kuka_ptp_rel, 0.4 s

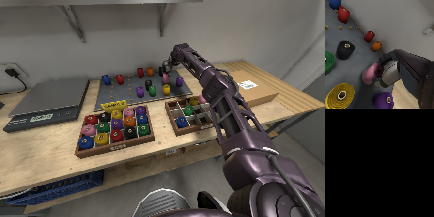R joints 86 28 -70 43 73 -58 1, 723 -213 103, 9 2 -100, 97 21 9, 40, tips 12 13 104, 20 65 105, 5 65 105, -8 34 49, -18 33 44. Torso joints 637. Base. Camera 129 -24 458, 66 -18 -73, -27 -96 0

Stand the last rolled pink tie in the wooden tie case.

PTP_REL {A1 -0.44, A2 13.76, A3 1.63, A4 27.62, A5 1.62, A6 -7.08, A7 6.62}
GRIP(25.4)
